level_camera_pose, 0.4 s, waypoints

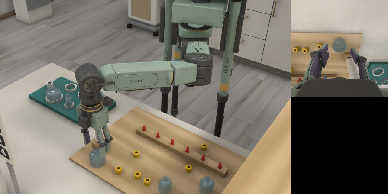R -155 791 852, 0 100 0, -80 0 59, 66. Camera 883, 0 58 81, 100 0 0
R461698463500600500420500559066

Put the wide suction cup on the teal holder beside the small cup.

R461710463
